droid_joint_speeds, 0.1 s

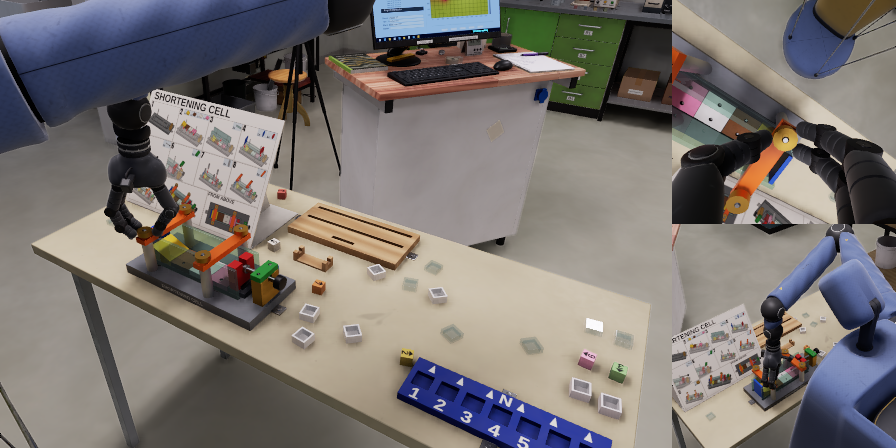R joints 102 31 -113 133 -67 -2 71, 515 -72 134, -3 7 -100, -48 87 7, 27, tips 0 -26 176, 15 24 177, -15 22 177. Torso joints 786. Base. Camera -103 -865 727, 75 40 -53, 48 -88 2

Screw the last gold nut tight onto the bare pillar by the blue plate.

[0.04, -0.05, -0.06, -0.04, 0.04, 0.08, -1.00, 0.83, 0.000, 0.000, 0.000, 0.000, 0.000, 0.000, 0.000, 0.000, 0.000, -0.001, 0.000, 0.000, 0.00]
